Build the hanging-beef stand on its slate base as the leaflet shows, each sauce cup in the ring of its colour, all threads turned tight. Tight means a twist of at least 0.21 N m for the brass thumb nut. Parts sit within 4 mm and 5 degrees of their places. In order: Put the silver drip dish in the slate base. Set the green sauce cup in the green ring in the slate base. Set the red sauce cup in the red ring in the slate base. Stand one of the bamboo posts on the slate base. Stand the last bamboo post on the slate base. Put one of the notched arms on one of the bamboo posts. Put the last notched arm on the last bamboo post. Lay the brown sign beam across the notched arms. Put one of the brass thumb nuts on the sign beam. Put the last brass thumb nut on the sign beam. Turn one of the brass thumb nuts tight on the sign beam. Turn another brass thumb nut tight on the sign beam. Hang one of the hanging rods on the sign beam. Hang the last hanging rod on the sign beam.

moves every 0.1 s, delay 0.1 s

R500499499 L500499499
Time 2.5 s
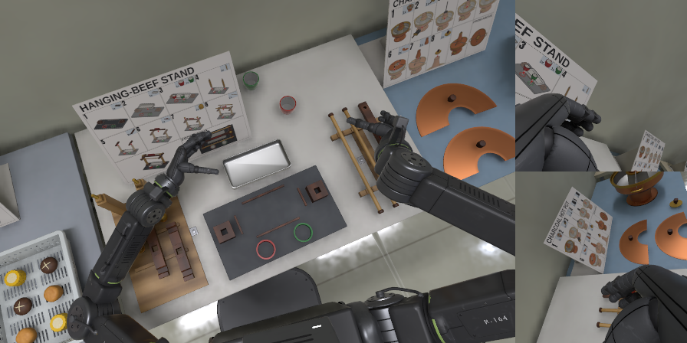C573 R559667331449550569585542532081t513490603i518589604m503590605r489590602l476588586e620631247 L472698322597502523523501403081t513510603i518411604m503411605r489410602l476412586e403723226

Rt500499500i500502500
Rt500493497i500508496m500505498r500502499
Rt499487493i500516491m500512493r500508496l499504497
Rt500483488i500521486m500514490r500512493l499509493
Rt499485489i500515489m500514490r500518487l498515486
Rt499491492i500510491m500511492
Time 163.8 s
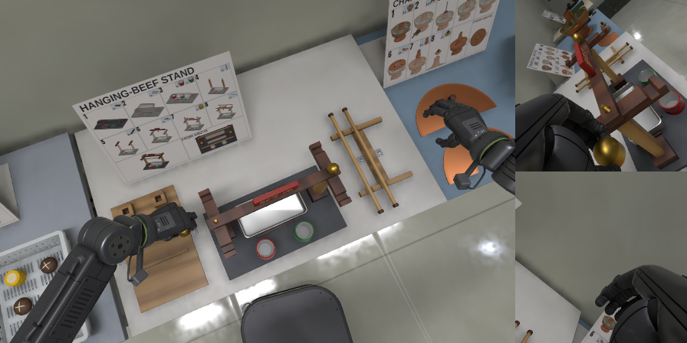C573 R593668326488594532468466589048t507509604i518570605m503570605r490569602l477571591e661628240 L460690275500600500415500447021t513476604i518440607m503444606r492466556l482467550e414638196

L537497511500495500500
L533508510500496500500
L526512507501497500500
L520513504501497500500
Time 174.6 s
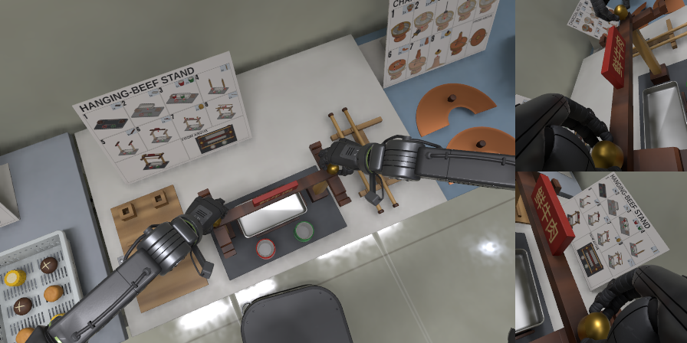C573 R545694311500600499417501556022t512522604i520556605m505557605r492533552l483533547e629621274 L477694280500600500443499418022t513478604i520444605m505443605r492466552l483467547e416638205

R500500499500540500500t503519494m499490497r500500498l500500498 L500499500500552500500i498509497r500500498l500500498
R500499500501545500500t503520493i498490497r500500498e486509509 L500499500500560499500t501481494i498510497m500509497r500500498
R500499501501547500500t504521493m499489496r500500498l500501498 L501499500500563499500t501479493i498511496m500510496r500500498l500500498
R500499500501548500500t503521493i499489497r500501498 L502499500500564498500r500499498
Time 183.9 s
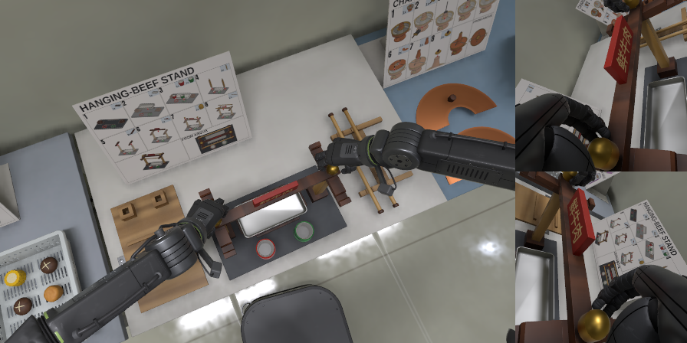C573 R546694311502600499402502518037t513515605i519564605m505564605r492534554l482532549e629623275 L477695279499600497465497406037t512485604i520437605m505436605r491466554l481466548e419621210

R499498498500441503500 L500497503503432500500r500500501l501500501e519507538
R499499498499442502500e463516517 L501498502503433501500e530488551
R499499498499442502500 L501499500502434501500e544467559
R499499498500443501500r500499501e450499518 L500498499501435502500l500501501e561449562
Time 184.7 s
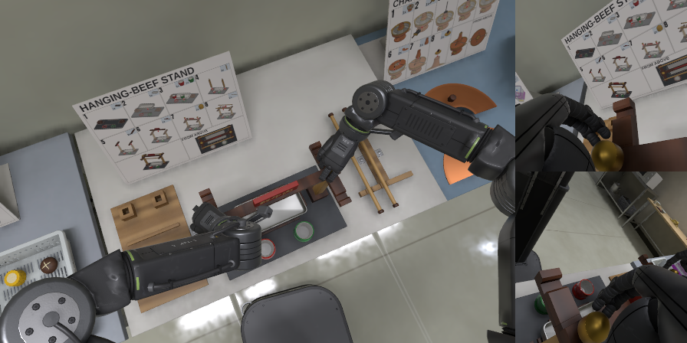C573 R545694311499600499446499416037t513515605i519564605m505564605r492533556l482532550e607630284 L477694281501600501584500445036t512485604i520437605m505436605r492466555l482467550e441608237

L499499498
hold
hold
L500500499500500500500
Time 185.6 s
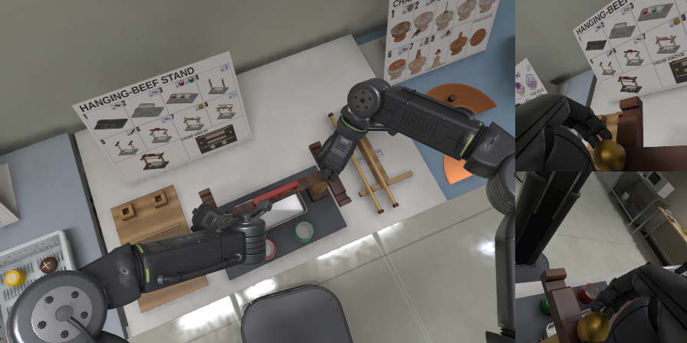C573 R545694311500600500448500414027t513520605i519559605m505559605r492533556l482532550e606630284 L477694280500600500586500449027t512481604i520441605m505441605r492466555l482467550e443607238

Rt500507498i500497499m500497498r500500499 Lt501494499i499503499m500503499l500500499
Rt501515495i499494498m500494497r500500498l501501498 Lt501487496i499505498m500504497r500500498l501500498
Rt502522492i499491497m500491496r500500497 Lt502480494i498508497m500507496
R500499498500503500500 L500499499500503500500i499509498r500500498l501499498e502497500
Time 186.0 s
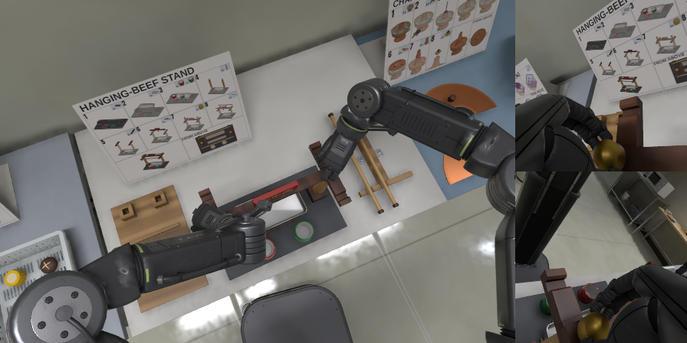C573 R545694311500600500448500414023t513522604i520558605m505558605r492533554l482533549e606630284 L477694280500600500586500449024t513479604i520442605m505443605r492466554l482467549e443607238

R500499498500509500500t502521493i499489497m500489496r500500497l500500498 L500499498500510500500i499511497m500509497r500500498l501500498e500492497
R501499498500519500500 L500499498500522500500t502482494r500500498
R501499498500534500500r500500498l500500498e527493492 L500499498500539500500t501481494m500509497r500500498l500500498
R500499498500546500500r500500498l500500498 L501499498500553499500r500500498l500500498e460510465
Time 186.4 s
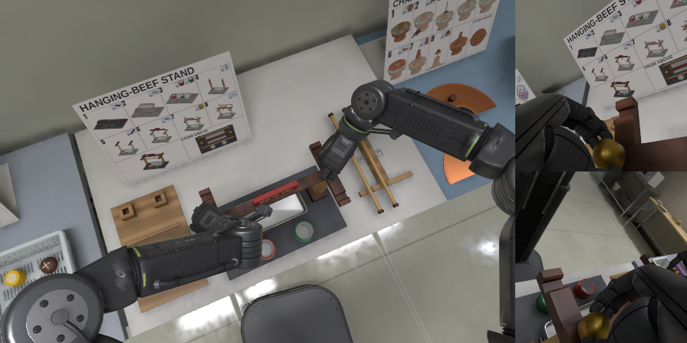C573 R545694311500600500434500425022t512523604i520557605m505558605r492533551l482533546e611629283 L477694281500600500574500432022t513478604i521443605m505444605r492466552l483467547e441605236

R500499498500554500500 L501499498500562499500t501480494i498511497m500510497r500500498e445529451
R500499498500557501500r500500498l500501498 L500499498500566499500r500500498l500500498e441543442
R500499498500558501500 L499499498501567500500t501479493r500500498e449546441
R500499499500557501500e524477486 L498500498501565500500m499509497r500499498e462541448
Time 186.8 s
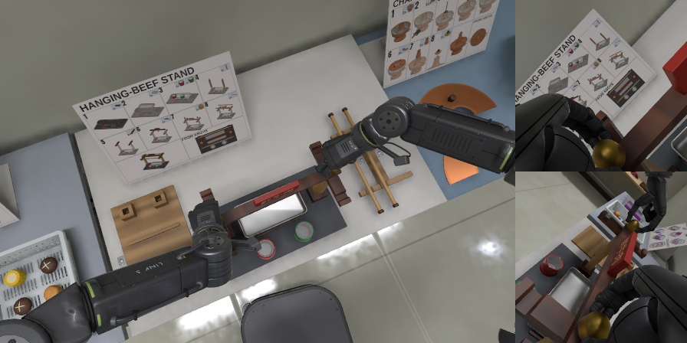C573 R545694311501600500405501469022t512523604i520557605m505557605r492533549l482534544e620625279 L477694280500600498521498402022t513479604i520443605m506444605r492466550l482467545e428611224

R500499499500554501500t503521493r500501499l500501499e512473490 L498500499502562500500e475529461
R499499499500550502500 L498500500502558499500
R500499498500544502500e481452497 L499499501502551498500e496501491
R500499497499539502500e485467498 L499499502501545498500r500499499l500499499
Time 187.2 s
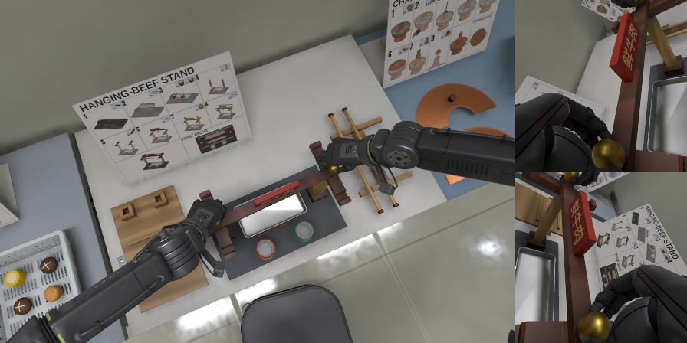C573 R545694312501600500404501529022t513523604i520557605m505557605r492534548l482535543e625616276 L477694280498600498454498411022t513479604i520443605m505444605r492465548l482467544e419621211

R500499497499535501500r499501499e500497499 L499499502501540498500
R499499497500537501500e514525500 L500499501501542499500
R500499500501544500500e515542503 L501499500500550499500
R501499501502552500500 L502499499500558499500
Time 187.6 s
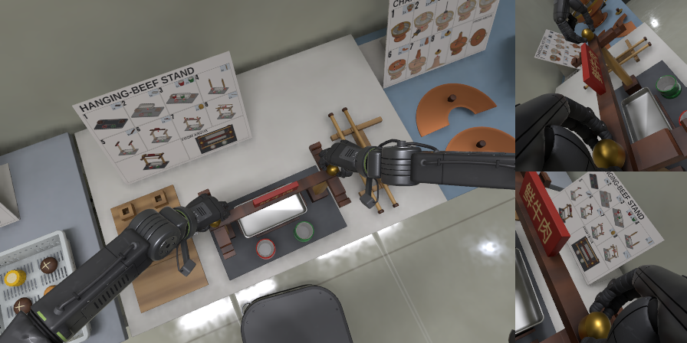C573 R545694310501600498423502564022t512523604i520557605m505557605r491535547l482535543e624611275 L476694280498600500418498442022t513479604i520443605m505444605r492465548l482466543e419622211

R501498502502557500500 L502499499499564498500
R500498501501559501500e472511515 L502499499499567498500
R500499500501559501500e459500517 L502499499499568498500e530511545
R500499499501552500500e455489515 L502498499499560498500e530500543
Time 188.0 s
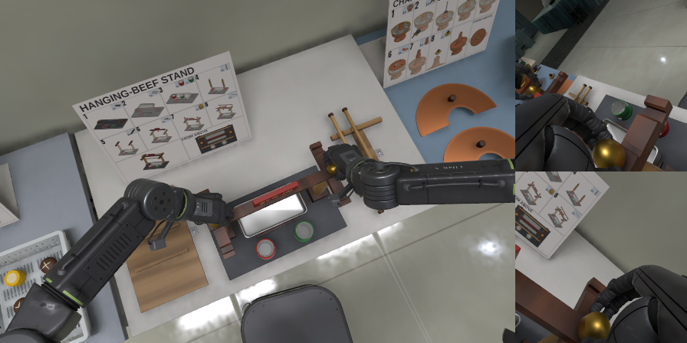C573 R545694311500600499475501597022t513523604i520557605m505557605r491535547l482535543e623621278 L476694281498600500400498509022t513479604i520443605m505444605r492465547l482466543e422629220

R501498499501536499500 L502498498499540499500t500479493r499499499l500499500
hold
Lt499481494m500508497
L501498498500503501500t499486496i499508498m501505498
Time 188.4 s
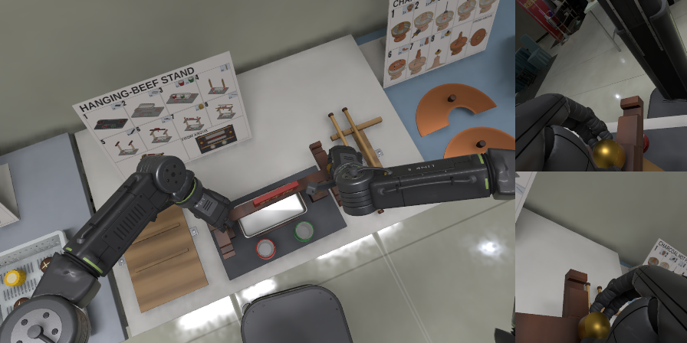C573 R545694311499600500514500599022t513523604i520557605m505557605r491535547l482535543e611618282 L477694280500600500414500550022t512478604i520443605m505444605r491464547l482465543e430629230

hold
hold
Rt504521493r500501499 L500499499500500500500m500506498
hold
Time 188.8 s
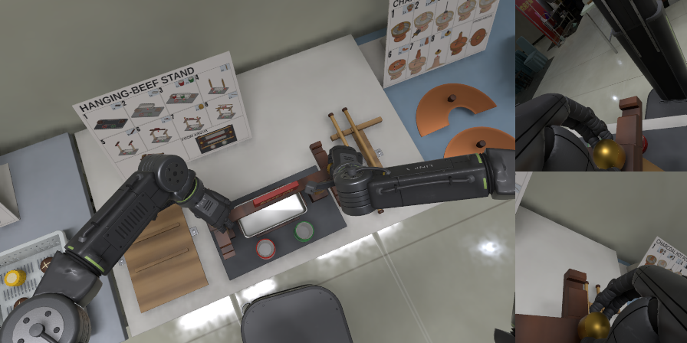C573 R545694311500600500514500599022t513523604i520557605m505557605r491535547l482535543e611618282 L477694280500600500414500551023t512479604i520443605m506443605r491464547l482465543e430628230

hold
hold
R501498499
hold
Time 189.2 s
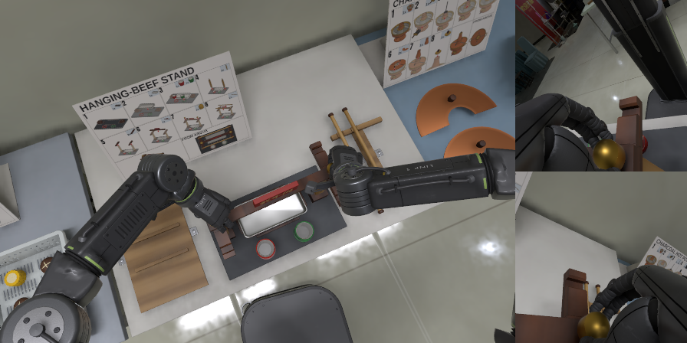C573 R545694311500600500514500599022t514522604i520557605m505557605r491536547l482535543e611618282 L477694280500600500414500551023t512479604i520443605m505443605r491464547l482465543e430629230

hold
R501498499500497500500t501513496i499494498m500494498 L501499498500496500500t501491498i499505499m500504499
R500498498500491500500t500502500i500499500m500499500 L501499498500490500500t500499500i500501500m500501500
R500498498500476500500t500499500i500501500m500501500e517497494 L500499498500473500500t500501500i500499500m500499500e487497484
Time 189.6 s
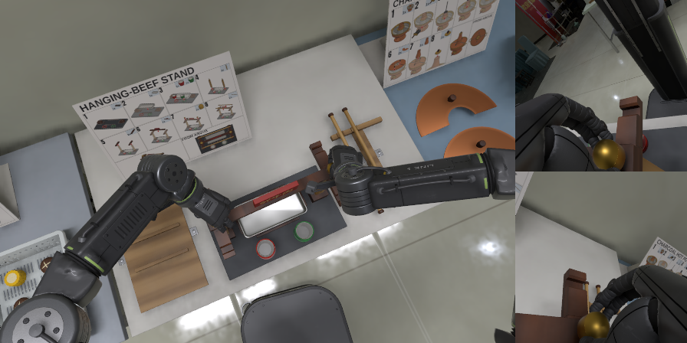C573 R545694311500600499512501599022t514522604i520557605m505557605r491536547l482535543e611618282 L477694281500600500413500549023t512479604i520443605m505443605r491464547l482465543e430629230

R500498498500461500500t500499500i500501500m500502500 L500499498501455500500t500501500i500498500m500498500
R501499498500450501500t500499500i500502500m500502500 L500499498501442500500t500501500i500497500m500498500
R502499498500445501500t500498500i500503500m500503500e538505484 L500499499501436500500t500502500i500497500m500498500e477487462
R502499499500442501500t499494500i500505500m500505500r500500501l500499502e534507485 L501499499501435500500t501505500i500496500m500495500r500501502l500501502
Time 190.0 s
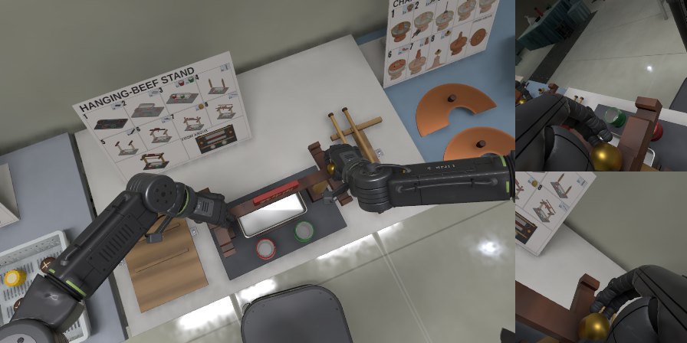C573 R545694311501600499463501593027t514520605i520559605m505560605r491536547l482535543e622617278 L476694280498600500400498494029t511481604i521440605m506440605r491464547l482465543e422626219

R502500500501443501500r500499503l500499503e526508488 L501499500501435499500r500501503l501502503
R502499500501447502500t499496500r500498506l501498504e519507491 L501498499501440498500t501503500m500497500r500502506l501502504
R501499500501453502500t499499500r500499504l501499504 L502497498501447498500r500500504e499474489
R500498501501457502500l500500503e505513499 L504497497501451498500r500500503e495500490
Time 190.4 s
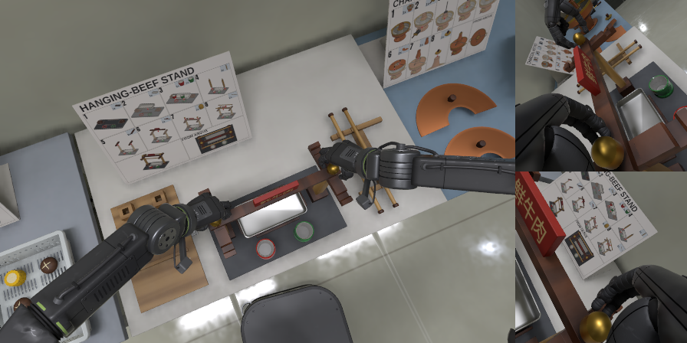C573 R546694311502600499417502556036t513515604i520563605m505564605r491534552l482533547e629619274 L476695280498600499427498432036t512485604i520437605m506436605r491466552l482467547e420616213

R500498501501454502500m500499500r500500502l500500502 L503498497501448499500r500500502l500500501e492524491
R499498500500449502500 L501498500502441499500l500500501
R499499499500444502500l500500501 L499497502504435500500r500500502l500500501
R499499499500442502500r500500502l500500501 L499497503504433500500l500500501e513515528
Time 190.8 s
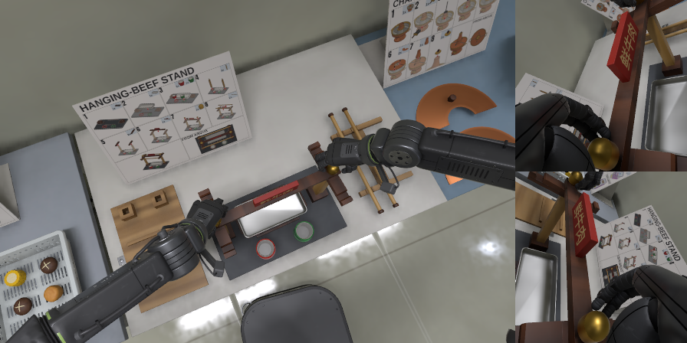C573 R546694311502600500400502505036t513515604i520563605m505563605r491534553l482533549e628627276 L477695279499600497479497402036t512485604i520437605m506436605r491465554l482467548e419623211

R499499498500441502500 L500497503504432501500r500500501l500500501e523503543
R500498498499441502500l501500501e461515518 L501498501503433501500l501500501e533485553
R500498498499442502500r500500501e454508518 L501498500501434501500r500501501l501500501e549463560
R500499498499445501500e450498517 L500498499501437502500e561447559
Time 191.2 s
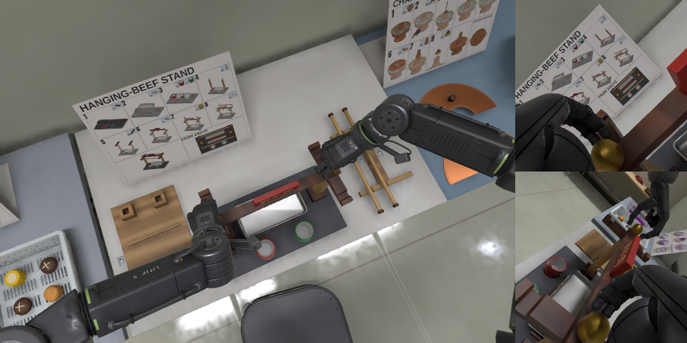C573 R546694311500600500418500443036t513515604i520563605m505563605r492534555l482533550e618633280 L477695280502600499551498414036t512485604i520437605m506436605r491466555l482467549e427621226

R499499498500456501500e456492514 L499497499501449503500l500500501e557451546
R500499499501469500500e465485510 L498497499501464503500e544465530
R500499498501483499500 L498497499500480502500
R500498499 L498498498
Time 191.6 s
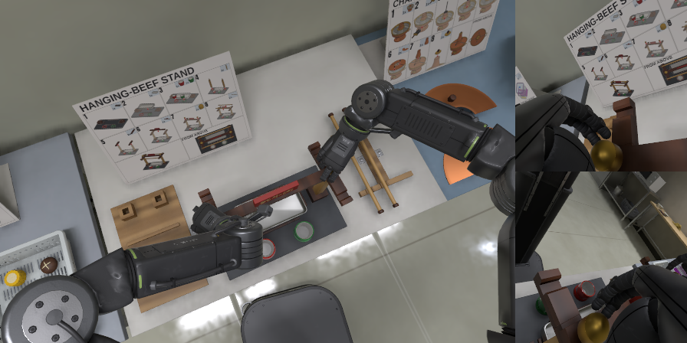C573 R545694311499600499447499415036t513515604i520563605m505563605r492534555l482533550e607630284 L477694281500600501584500446036t512485604i520437605m506436605r491466556l482467550e442608238

hold
R500499499
hold
hold
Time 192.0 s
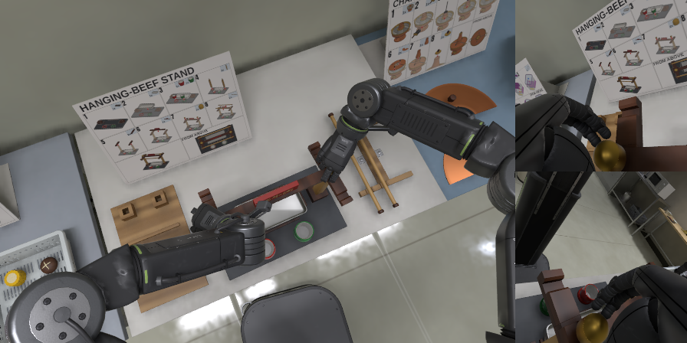C573 R545694311500600500449500414036t513515604i520563605m505563605r492534555l482533550e606629284 L477694280500600500586500449036t512485604i520437605m506436605r491466556l482467550e443607238

hold
hold
R500500498
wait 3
Rt500503500i500497500m500497500 Lt500497500i499504500m500504500
Rt500505500i500496500m500495500 Lt500495500i499505500m500505500
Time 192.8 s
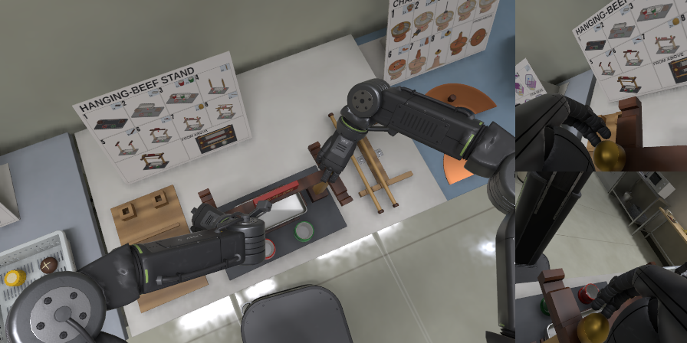C573 R545694311500600500449500414036t513515604i520563605m505563605r492534555l482533550e606629284 L477694280500600500586500449036t512485604i520437605m506436605r491466556l482467550e443607238

Ri500496500 Li500505500m500505500
Rt500505500i500496500m500495500 Lt500496500i500505500m500505500
Rt500504500i500496500m500496500 Lt500496500i500504500m500505500
Rt500499500i500496500 Lt501500500i500501500m500501500
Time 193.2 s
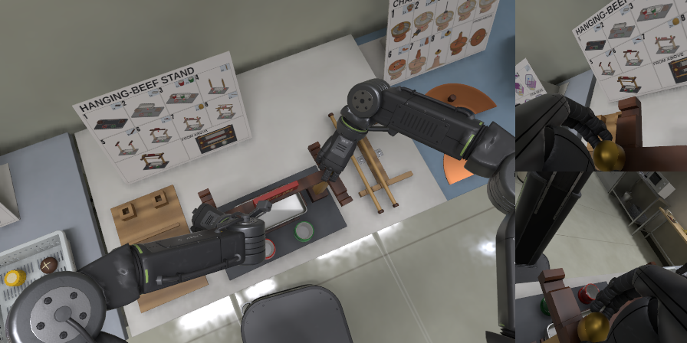C573 R545694311500600500449500414026t513519605i520558605m505558605r492534555l482533550e606629284 L477694280500600500586500449026t512481604i520443606m505442606r491466556l482467550e443607238

Rt500506499i499499500m500498499 Lt501492499i499503499m500503499r500500499l500500499
Rt501515496i499496499m500494498r500500498l500500498 Lt501485496i499507498m499506497r500500497l501500498
Rt502524493i498493498m500491496 Lt502479494i499509497m499508496
Rt502522493i499491497m500490496r500500497 Li499510497m499509496l501499498
R500499499500501500500t502522493i499489497m499488496l501500498 L500499499500501500500t501480494i499512497m500510496r500500498l501500498
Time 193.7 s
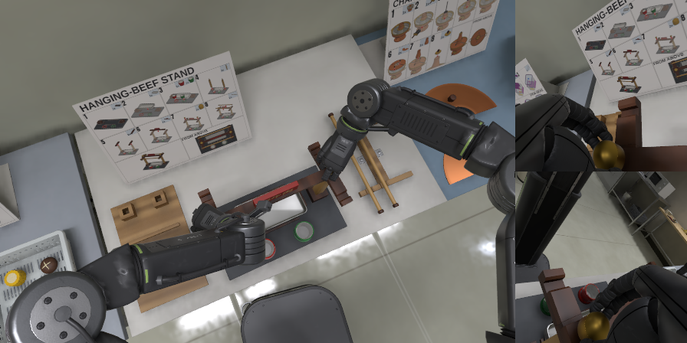C573 R545694311500600500449500414022t513522604i520557605m505557605r492534553l482533548e606629284 L477694280500600500586500449022t513479604i520444605m505444605r491466553l482467548e443607238

R500499498500507500500r500500498 L500499499500508500500t501480494r500500498e503494499
R500499498500517500500r500500498l501500498 L500499499500519500500t501479493m500511496r500500498l500500498
R500499498500532500500r500500498l500500498e524495494 L500499499500536500500t501478493r500500498l500500498
R501499499500545500500 L501500498500551500500r500500498e465506469
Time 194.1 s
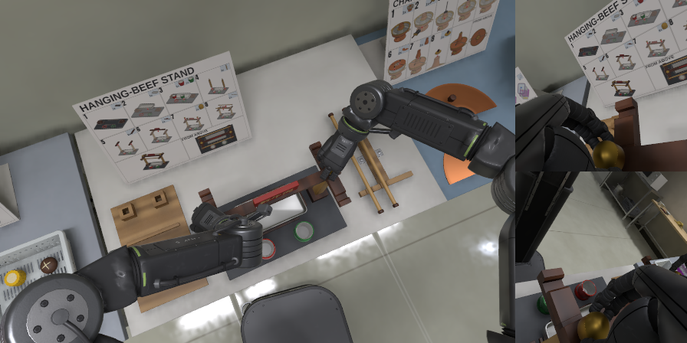C573 R545694311500600500440500420022t513522604i520556605m504556605r492534551l483533546e607629284 L477694281500600500579500439022t513479604i521445605m505444605r492466551l482467546e442606237

R501499499500553500500t502521493m500490496r500500498l500500498 L501500497500561500500t501479493m500510497r500500498l500500498e449525455
R500499499500557501500 L500500497500565500500t501480494i498510497m500509497r500499498e442540445
R500499498500558501500t502520494i498491498r500501498l500501498 L499500498501566500500t501481494i498509497l500499499e446546441
R500499499500558501500r500501498e526478485 L498500499501566499500t501482495m500508497l500499499e459542447
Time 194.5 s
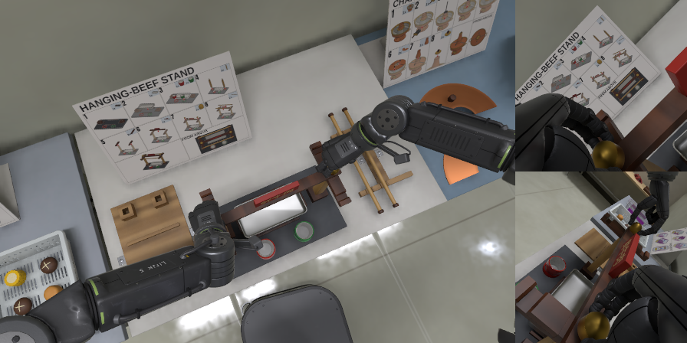C573 R545694311501600500404501474022t512522604i520556605m504556605r492534549l482533544e622623279 L478694280500600498516498401022t512479604i520445605m505444605r492466549l482467544e425614221

R501499499500555501500t503519494m500491496e515474489 L498500499501562499500t501483495i498508497r500499499e473532458
R499499499501551501500m500491497r500501499l500501499 L498500499501559499500i499508498l500499499
R499499499501544502500t502517495i499492498m501492497e477446496 L498499500502552498500r500499499e495502489
R500499497500537502500e475456498 L499499502502544498500t501481494i499510497m500509497
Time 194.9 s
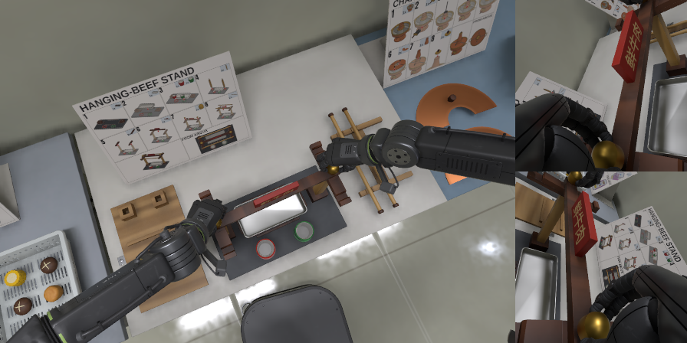C573 R545694312501600501405501532022t513522604i520556605m505556605r492535547l482535543e623611276 L477694279498600498451497413022t513479604i520444605m505444605r492465548l482465543e419620210

R500499496499532502500r499501499e493485498 L499499502502537498500t501480494r500499499e500506502
R500499497499530501500e512514499 L500499502501534499500
R501499499500536500500 L501499500500540499500
R502499501501545500500 L502499499500550499500
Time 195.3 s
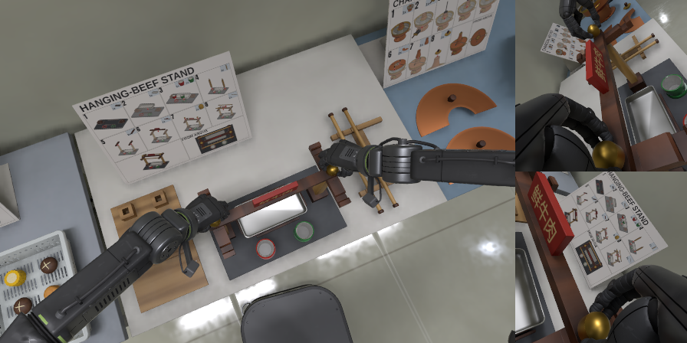C573 R545694310501600499422501563022t512522604i520556605m506557605r491536547l482535543e623610275 L476694280499600499420498441022t513479604i520445605m506444605r492464547l482465543e419623211

R501499502501553500500 L502499499500560499500
R500499501501558501500e481517513 L501499499500565498500e519519536
R499499501501559501500 L501499499500567498500
R500499500501559500500e460504516 L501499499499567498500e530505548
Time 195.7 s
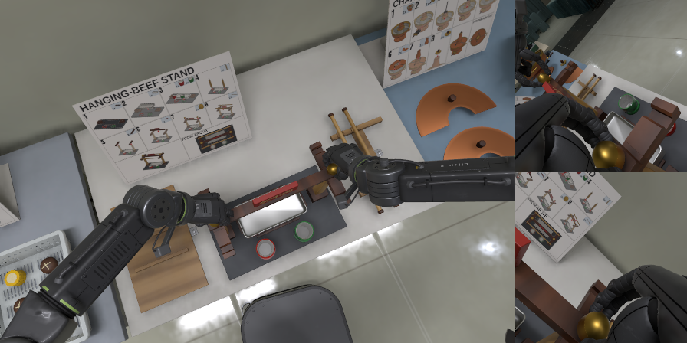C573 R545694311500600499464501593022t512522604i520556605m506556605r491536547l482535543e622616277 L476694280498600500400498495022t513479604i520445605m506444605r492464547l482465543e421628217

R500499499501548499500 L502499499499554499500e529497540
R501499498501530499500 L502499499499534500500
L501498499500516500500
hold
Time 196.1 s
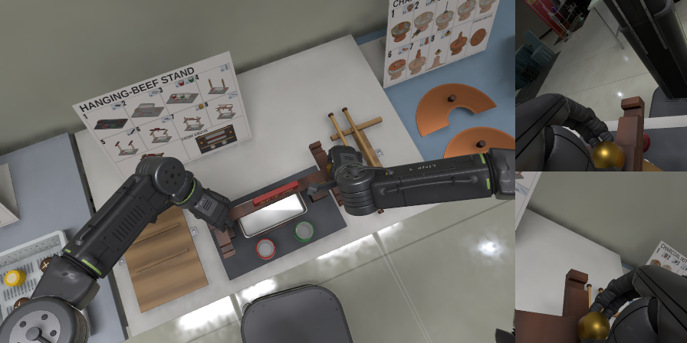C573 R545694311499600500513500599022t512522604i520556605m506556605r491536547l482535543e611617281 L477694281500600500413500549022t513479604i520445605m506444605r492464547l482465543e430629230

hold
Rt504517495m499491497
Rt503512497i499494498m499494498 L500499499500499501500t500487496i499507498m500506498
R500499499500497500500t500504499i500498499m500498499 L501499499500496501500t500496499i500502499m500502499
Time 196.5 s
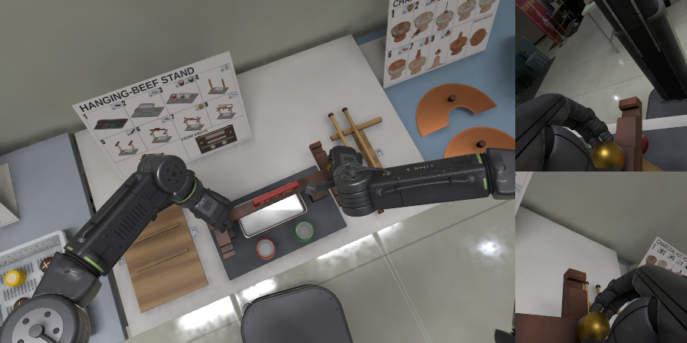C573 R545694311500600500514500599022t513521604i520557605m505556605r491536547l482535543e611617282 L477694280500600500414500551022t513479604i520445605m506444605r492464547l482465543e430628230

R500499499500490500500t499499500i500501500m501501500e505496498 L501499499500488500500t500501500i500499500m500499500
R500499499500475500500t499499500i500501500m501502500 L500499498500471500500t500501500i500499500m500499500
R501499499500460500500t499498500i500502500m500502500e532503489 L500499498500454500500t500501500i500498500m500498500e478495472
R501499498500449500500t499498500i500503500m500503500 L500499498500442500500t500502500i500497500m500498500
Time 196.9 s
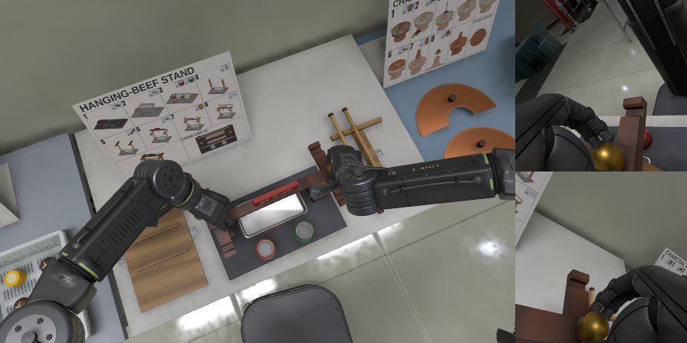C573 R545694311500600500498500600026t513520605i520558605m506558605r491536547l482535543e612616281 L477694281499600500406499534025t512481604i521443605m506442605r492464547l482465543e428628228

R502499498500444500500t500494500i500505500m500506500r500500501l500500501e541511484 L500499499501437500500t500505500i500494500m500494500r500500501l500500501e477486462
R502499498500443501500t500496500m500505500r500499503l500499503 L500499499501434500500m500494500r500501504l500501503
R502499499500443501500m500503500e527510488 L500499499501435499500t501503500i499496500r500501503l501502506e487479470
R501499500501447502500r500498505l501498505e519511492 L502498498501439498500m499499500r500502505e493479479
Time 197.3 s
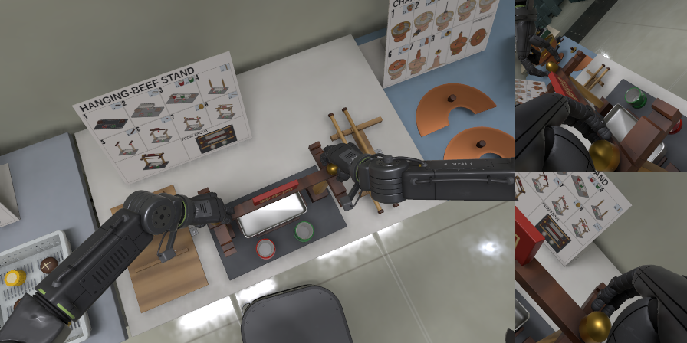C573 R545694310502600498441502581035t512515605i520563605m506564605r491535549l481534544e624618277 L476695280497600499406497465035t512485604i521438605m506436605r492465549l482466544e421624216

R500498501501451502500r500500504l500500503e511512496 L503498498502445498500r500500503l500500503e494493484
R500498502501452502500r500500503e507521499 L504498498502446498500m500501500r500500503l500500502e493514487
R500498501500449502500r500500503l500500501 L503498499502442499500r500500502e494526493
R500499500500446502500r500500502 L501497501503437499500
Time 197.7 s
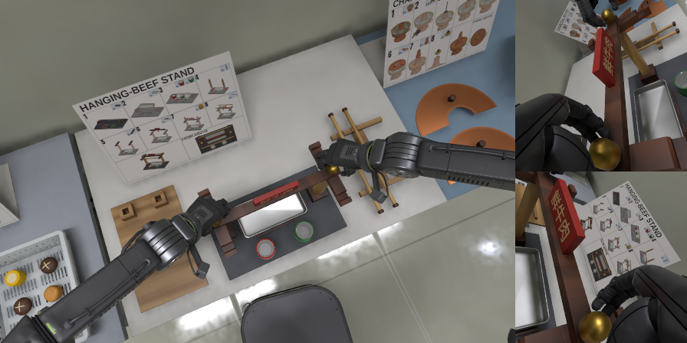C573 R546694311502600500405502530036t512515605i520563605m506564605r491534553l481534548e630624275 L477695279499600497452497412037t513486604i520437605m505436605r492465553l482467549e418624209

R499498499500443503500l501500501 L500497502503434500500r500500501l500500501
R499498499500442503500r500500501l501500501 L500497502503433500500r500500501e517509535
R499499498499441502500e465518517 L501498502503433501500e527491550
R499499498499441502500e457510518 L501498501502433501500e542467561
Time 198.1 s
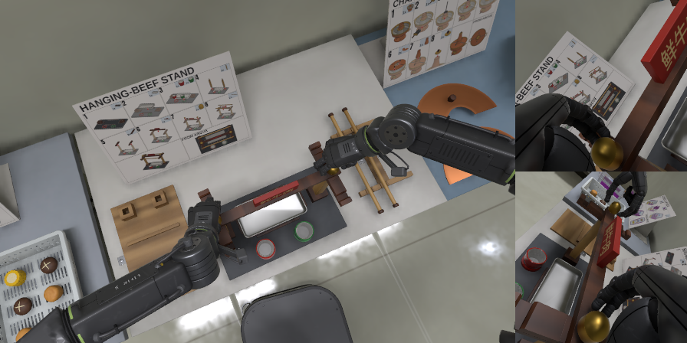C573 R546694311501600500406501467036t512515605i520563605m506564605r491534555l482533549e624633278 L477695280501600498524498403037t513486604i520436605m506436605r492466555l482467550e421628217

R499499498499442501500l500499501e451502519 L501498500501434502500r500501501e559442566
R500499498500449501500e453496516 L498498499501441503500e563438557
R500499498500461500500e460489512 L497497499501455504500e555451541
R501499498501475500500e471486508 L496497499501471503500e533473522
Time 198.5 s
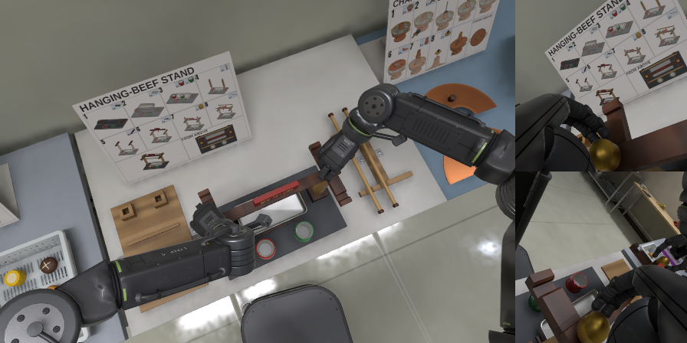C573 R545694311499600499439499421036t512515605i520563605m506564605r491534555l482532550e610632283 L477695281501600500578499437037t513486604i520436605m506436605r492467556l482467550e438611236

L498497498500484502500e520486512
hold
hold
hold
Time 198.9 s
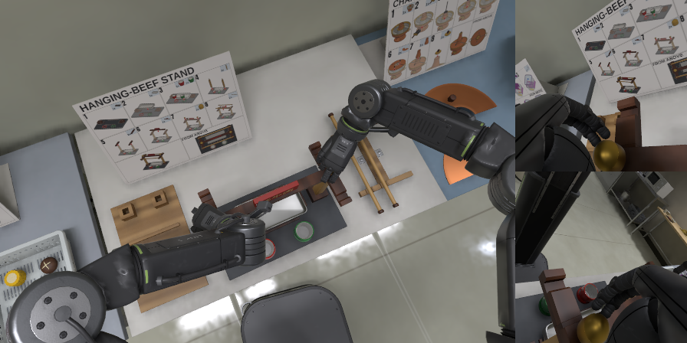C573 R545694311499600500448500414036t512515605i520563605m506564605r491534555l482532550e606630284 L477694280500600500586500449037t513486604i520436605m506436605r492467556l482467550e443607238

L500500499
R500499499t500503500i500497500m500497500 Lt500497500i500502500m500503500
Rt500505500i500495500m500495500 Lt500495500i500504500m500505500
Rt500505500m500495500 Li500504500m500505500
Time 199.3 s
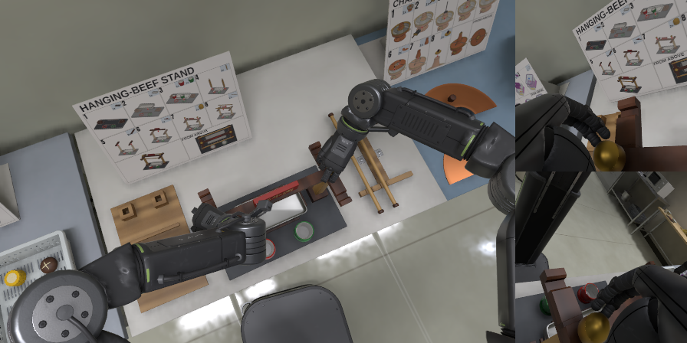C573 R545694311499600500448500414032t512517605i520561605m506561605r491534555l482532550e606630284 L477694280500600500586500449033t513484604i520438605m506438605r492467556l482467550e443607238

Rt500505500i500495500m500495500 Lt500496500i500504500m500505500
Rt500505500i500495500m500495500 Lt500496500i500504500m500505500
Rt500502500 Li500504500
Rt501508498i499497499m499496498r500500499l501500499 Lt499500500i500499500m500501500
